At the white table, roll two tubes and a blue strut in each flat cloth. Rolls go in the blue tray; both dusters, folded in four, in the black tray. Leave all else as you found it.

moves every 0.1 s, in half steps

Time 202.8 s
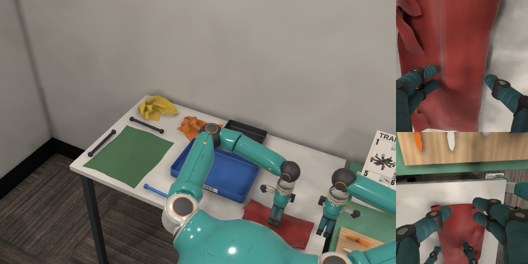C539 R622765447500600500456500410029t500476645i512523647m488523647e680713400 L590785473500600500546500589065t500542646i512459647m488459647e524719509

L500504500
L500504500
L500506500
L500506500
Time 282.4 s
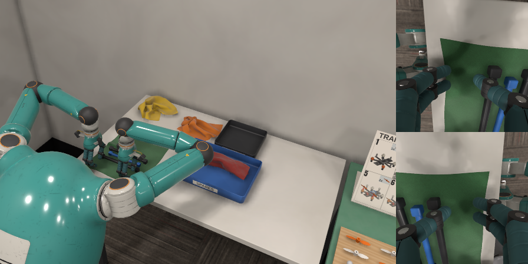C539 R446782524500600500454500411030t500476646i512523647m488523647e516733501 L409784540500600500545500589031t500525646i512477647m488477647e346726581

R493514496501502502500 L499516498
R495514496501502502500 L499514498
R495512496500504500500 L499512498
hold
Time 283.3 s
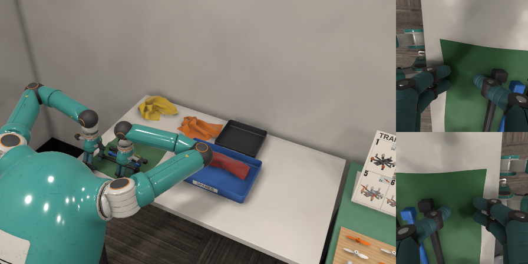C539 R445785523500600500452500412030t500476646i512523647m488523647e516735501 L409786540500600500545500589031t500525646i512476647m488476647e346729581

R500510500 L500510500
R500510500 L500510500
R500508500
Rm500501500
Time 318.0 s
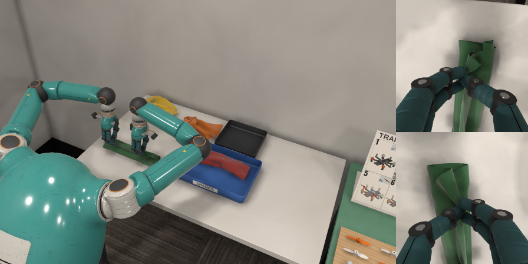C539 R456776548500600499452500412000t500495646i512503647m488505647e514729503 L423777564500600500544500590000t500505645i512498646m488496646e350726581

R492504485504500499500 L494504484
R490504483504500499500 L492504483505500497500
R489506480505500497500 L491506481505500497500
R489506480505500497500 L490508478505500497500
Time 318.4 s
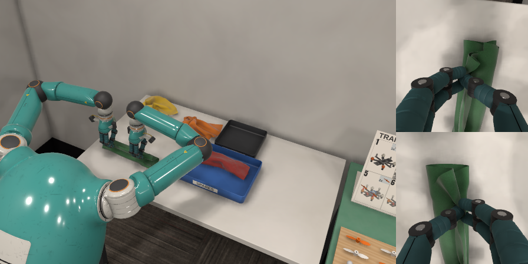C539 R454777545501600503452503412000t500495646i512503647m488505647e515729502 L421778560501600504544496590000t500505645i512498646m488496646e349725581

R490508478505498497500 L490508478504500499500
R490508478505498497500 L490508478505500497500
R488508476507500498500 L490508476507500496500e496492499
R488508476509500496500e504492495 L488510476507500496500
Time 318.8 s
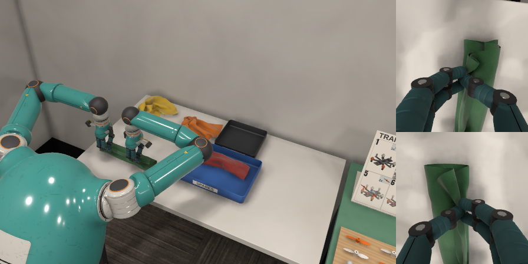C539 R452778541503600506453507412000t500495646i512503647m488505647e515729502 L419780556503600507544492590000t500505645i512498646m488496646e348725581

R488510476510500494500 L488510476509500496500
R488510478510500494500 L490510476509500496500
R488512478509500496500 L490512478510500494500
R490510478509500496500 L491510481510500494500
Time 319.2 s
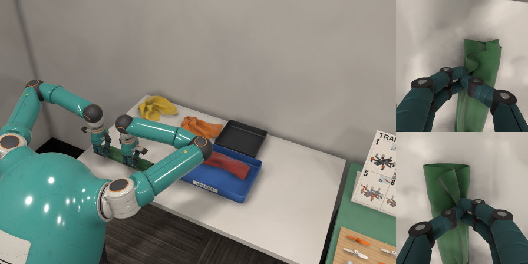C539 R449781535507599515453516413000t500495646i512503647m488505647e515728502 L417782551507599515543483589000t500505645i512497646m488496646e348725581

R491510481507500496500 L491510481507500496500
R492510483507500496500 L492510483507500498500
R494510486507500498500 L494510486507500498500
R494512486505500497500i500481489 L495508488507500498500
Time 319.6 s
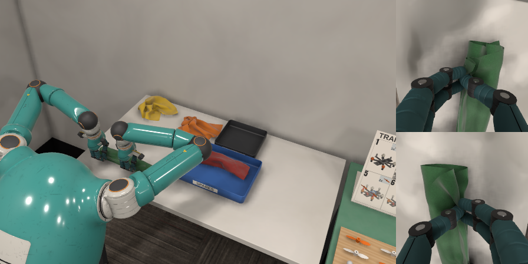C539 R448782532510597521453523415000t500495646i512503646m488505647e514728502 L415784547510597521543477587000t500505645i512497646m488496646e350725581

L498506493
hold
R501512498
hold
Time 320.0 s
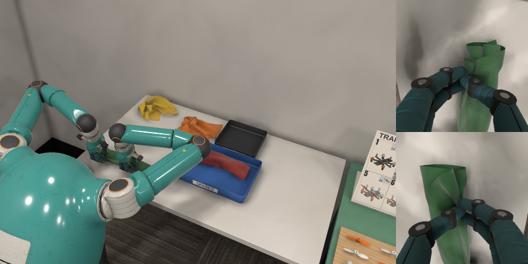C539 R447782531511597523453526415000t500495646i512503646m488505647e514728503 L415785546510597522543475587000t500505645i512497646m488496646e351726581

hold
hold
hold
hold
hold
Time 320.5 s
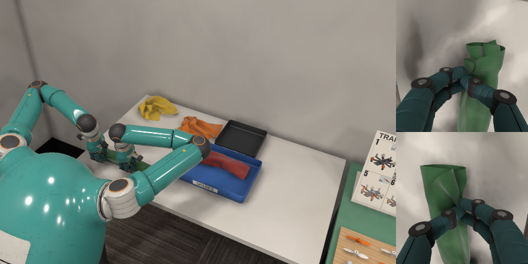C539 R447782531511597523453526415000t500495646i512503646m488505647e514728503 L415785546510597522543475587000t500505645i512497646m488496646e351726581

hold
hold
hold
L499502502
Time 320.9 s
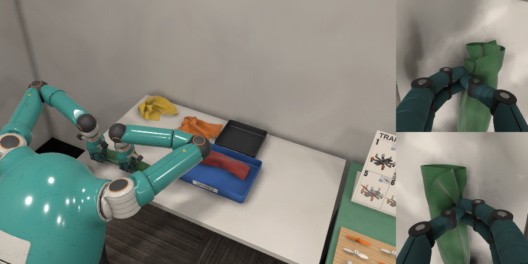C539 R447782531511597523453526415000t500495646i512503646m488505647e514728503 L415785546510597522543475587000t500505645i512497646m488496646e351726581

hold
hold
hold
hold
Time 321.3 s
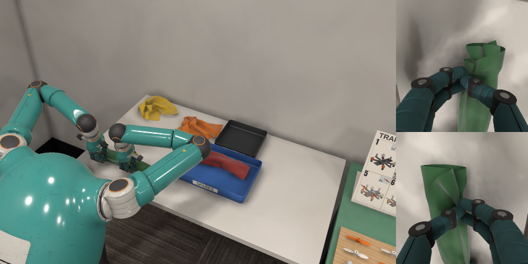C539 R447782531511597523453526415000t500495646i512503646m488505647e514728503 L414785546510597522543475587000t500505645i512497646m488496646e351726581

hold
hold
hold
hold
hold
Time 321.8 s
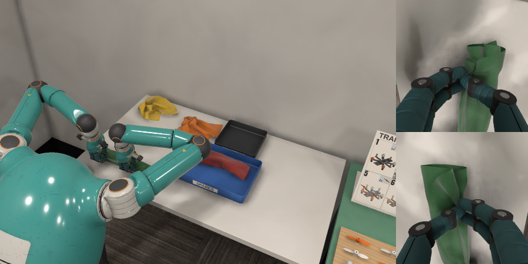C539 R447782531511597523453525415000t500495646i512503646m488505647e514728503 L414785546510597522543475587000t500505645i512497646m488496646e351726581

hold
hold
hold
hold
hold
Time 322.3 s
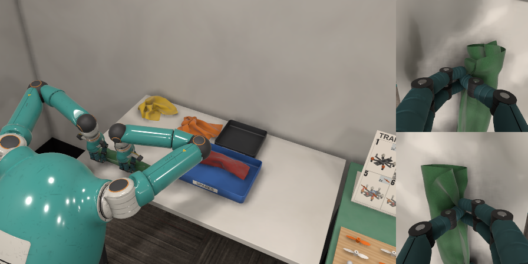C539 R447782531511597523453525415000t500495646i512503646m488505647e514728503 L414785546510597522543475587000t500505645i512497646m488496646e351726581

hold
hold
hold
hold
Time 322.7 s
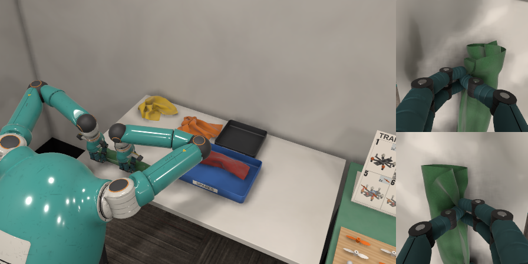C539 R447782531511597523453525415000t500495646i512503646m488505647e514728503 L414785546510597522543475587000t500505645i512497646m488496646e351726581

hold
hold
hold
hold
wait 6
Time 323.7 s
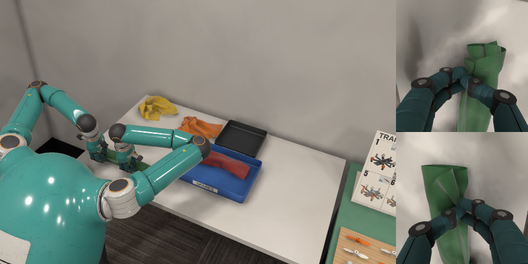C539 R447782531511597523453525415000t500495646i512503646m488505647e514728503 L414785546510597522543475587000t500505645i512497646m488496646e351726581

hold
hold
hold
hold
R501506502495500503500 L501494502
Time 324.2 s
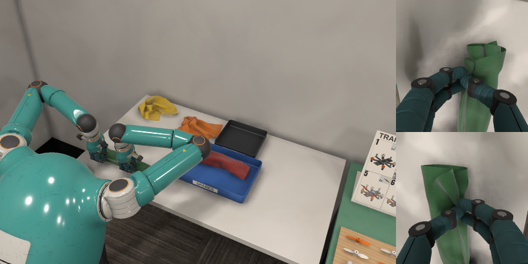C539 R447782531511597523453525415000t500495646i512503646m488505647e514728503 L414785546510597522543475587000t500505645i512497646m488496646e351726581

R503500503493498504500 L501488502498500501500
R505494505493498504500 L503484505496500501500
R504488507493500504500 L503482505496500501500
R503484511493500504500 L502480507493500502500
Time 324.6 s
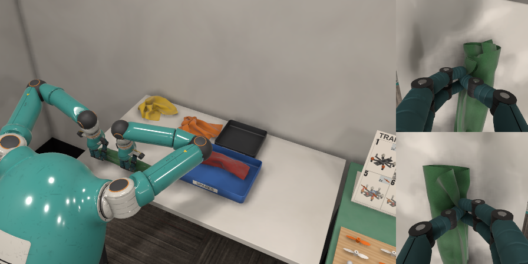C539 R448780532509598518453520414000t500495646i512503646m488505647e515728502 L415782547510597520543478588000t500505645i512497646m488496646e349724581

R505484512493500504500 L504480509493500502500
R508484515493500504500 L505482512493500502500
R508482517493500502500 L506482514493500504500
R508482517493500502500 L508480517493500504500
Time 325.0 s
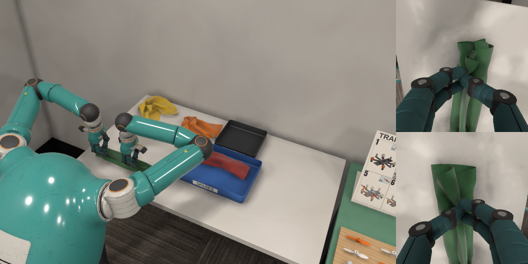C539 R449777535506599512453514413000t500495646i512503646m488505647e515727501 L416778550507599515543483589000t500505645i512497646m488496646e348723581

R509484519493500504500 L509480519491500504500
R511486520493500504500 L509482521491500504500
R511486520493500502500 L510484522493500504500
R510486522493500502500 L510486522493500504500
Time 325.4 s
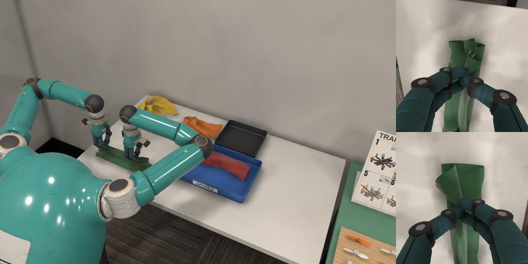C539 R451774539504600507453508412000t500495646i512503646m488505647e515726501 L418774554504600509543490590000t500505645i512497646m488496646e348722581

R510488524493500504500 L510486522493500504500
R510490524493500504500 L512488524493500502500
R510490522493500502500 L512488524493500502500
R509488519495500503500 L510488522493500504500
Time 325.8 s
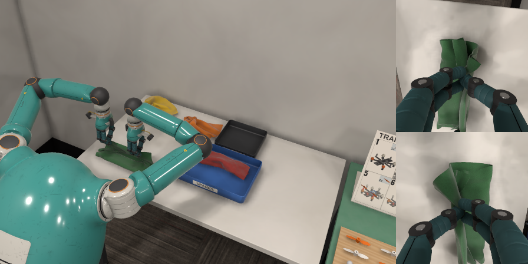C539 R453771544501600501453502412000t500495646i512503646m488505647e514726502 L420771559502600503544497590000t500505645i512497646m488496646e348722581

R508488517495500503500 L510486517
R508486515 L508484517498500501500
R507486512 L506484514
R505486512 L505484512
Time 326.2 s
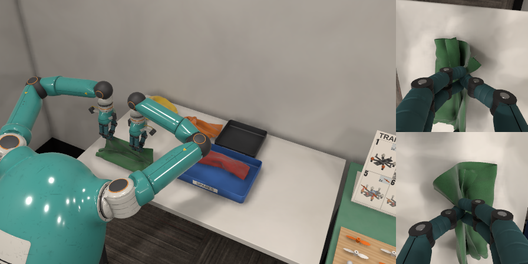C539 R455768547499600499453499412000t500495646i512503646m488505647e513725503 L422768562500600500544500590000t500505645i512497646m488496646e350721581

R506486510 L506486510
R504486507 L504486507
R502488507 L502488507
R501492504 L501492504
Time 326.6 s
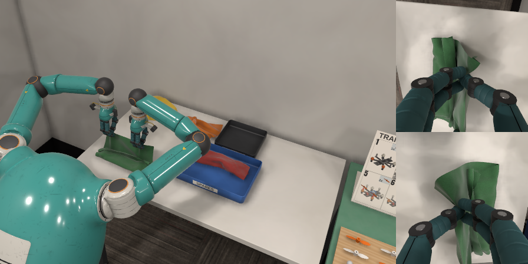C539 R456765548500600499453499412000t500495646i512503646m488505647e513724504 L423765564500600500544500590000t500505645i512497646m488496646e351719580

hold
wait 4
L501500498
hold
hold
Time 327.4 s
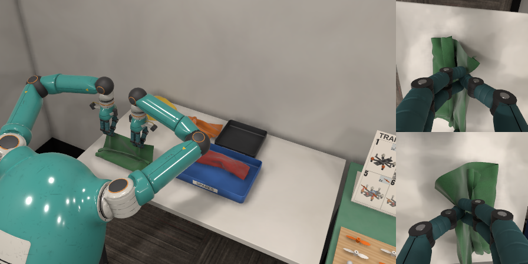C539 R456765549500600499453499412000t500495646i512503646m488505647e513723504 L423764564500600500544499590000t500505645i512497646m488496646e351719580

hold
R500498500 L500498500
R501494498 L499494498
R499488498 L499492498
R499486498 L499492498e497486497
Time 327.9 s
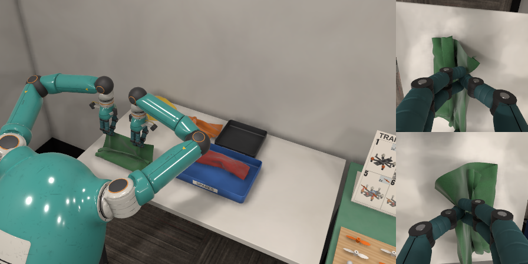C539 R456764549500600499453499412000t500495646i512503646m488505647e513723503 L423764564500600500544499590000t500505645i512497646m488496646e351719580

R499486498e499486498 L499490498498502501500e499488498
R499486498e499480496 L499488496
R499486498e496482499 L499490496
R499488498e499482496 L499492498
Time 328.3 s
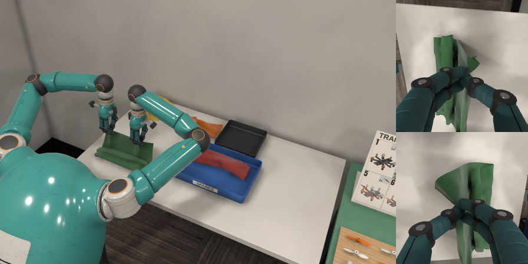C539 R455761548500600499453499412000t500495646i512503646m488505647e512720503 L423761563500600499544501590000t500505645i512497646m488496646e351717580

R501490498501500498500e497480497 L499492498
R501492498e499484496 L499494498
R498494499e499488498
L500498500
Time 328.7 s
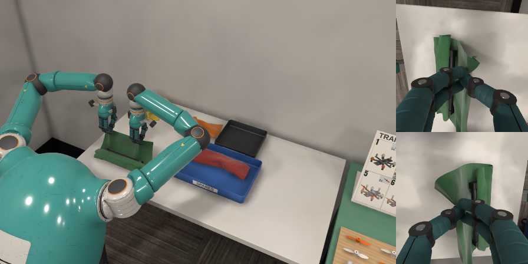C539 R455759547501600500453500412000t500495646i512503646m488505647e512716502 L422760563500600499544501590000t500505645i512497646m488496646e351716580

hold
hold
hold
hold
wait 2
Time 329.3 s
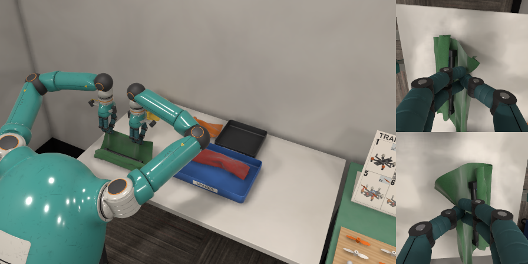C539 R455759548500600500453500412000t500495646i512503646m488505647e512716502 L423760563500600499544501590000t500505645i512497646m488496646e351716579

R498500493 L497500495
R495502488 L495502488
R494502484 L492502483
R492502483501502502500 L490502483
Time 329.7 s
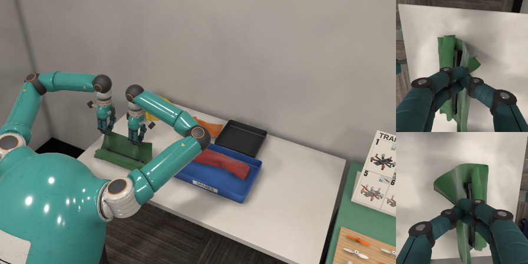C539 R454759545500600500452500412000t500495646i512503646m488505647e512716502 L421760560500600500544501590000t500505645i512497646m488496646e350716580

R490502483 L490502483502498501500
R491504481 L491504481
R490504478 L490506478
R488506476500500500500 L490506478
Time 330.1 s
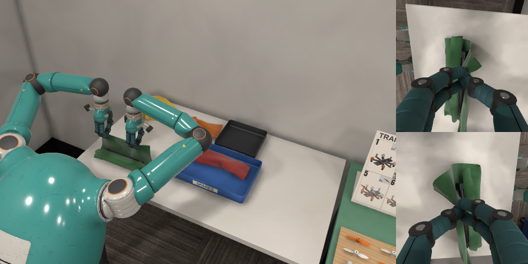C539 R452760541500600500452500412000t500495646i512503646m488505647e513716501 L419761556500600501544500590000t500505645i512497646m488496646e349716579

R488506476502500499500 L488508476501500498500
R488508476 L489508474502500499500
R486510475 L489510474
R487512473502500499500 L488512476502500499500
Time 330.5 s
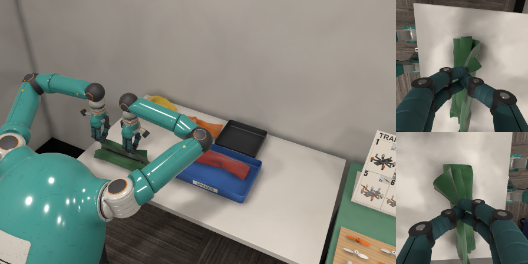C539 R450762536500600502452502412000t500495646i512503646m488505647e514716500 L417763551501600502544498590000t500505645i512497646m488496646e348716579

R488512476 L488514476502500499500
R488514476502500499500 L488514476502500499500
R488516476502500499500 L490516476502500499500
R490518476502500499500e501498498 L490520478504500499500
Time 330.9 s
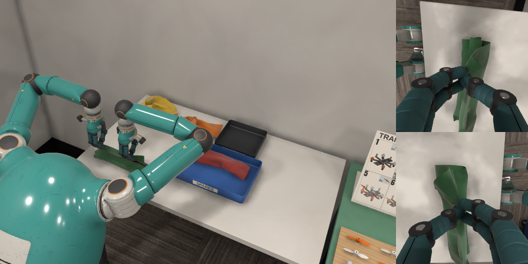C539 R447765531502600504452504413000t500495646i512503646m488505647e514717500 L414766546502600504544495590000t500505645i512497646m488496646e348716580

R490520478504500499500e501498498 L490522478504500499500
R489522480504500499500 L490522478502500499500
R491524481502500499500 L491522481503500497500
R492524483503500497500 L492524483505500497500
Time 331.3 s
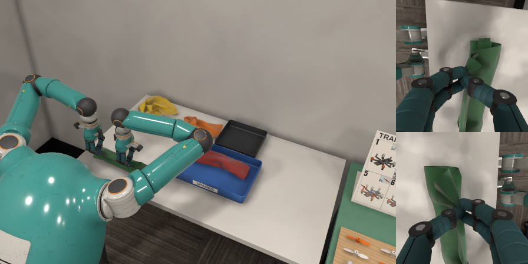C539 R445770526503600507452508413000t500495646i512503646m488505647e514718500 L412771541504600508543492590000t500505645i512497646m488496646e348717580

R492524485505500497500 L494524486
R493524488504500499500 L494526486504500499500
R494526490504500499500 L494526490505500497500
R494526490505498497500 L496526493505500497500
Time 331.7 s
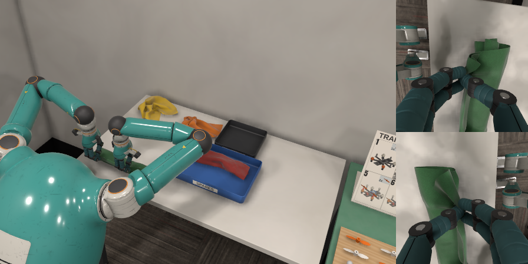C539 R444776524505599511452512413000t500495646i512503646m488505647e514720501 L411777539505599511543488589000t500505645i512497646m488496646e350720580

R495524495505500497500 L497524495505500497500
R499522498505500497500 L499522496
R501522498 L501520498502500499500
R501520498504500499500 L500520500505500497500
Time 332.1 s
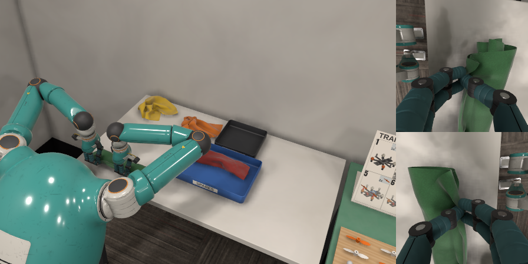C539 R443780523506599514452515413000t500495646i512503646m488505647e513722503 L411781538507599514543485589000t500505645i512497646m488496646e351722581

R500518500504500499500 L500518500
R500514500502500499500 L500516500502500499500
R500508500
hold
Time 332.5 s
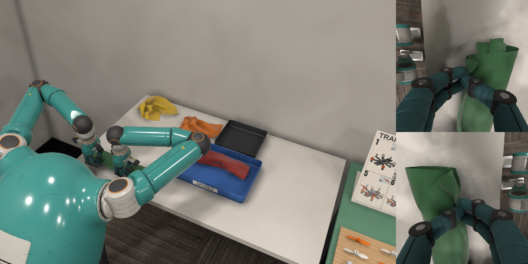C539 R443783523507599515453517414000t500495646i512503646m488505647e513724503 L411784538508598516543483589000t500505645i512497646m488496646e352724581

L500500500
hold
Rt500527483 Lm500520489
R499502498t500519488i500488493m500486492 L499502498t500482490i500512493m500514493
R497504497t500507496i500497498m500495497 L499504498t500494496i500503497m500504497
R497504495t500490499i500512500m500510499 L497504495t500510500i500488500m500489500
R498504493t500496500i500505501m500503500 L497502495t500505500i500494500m500495500
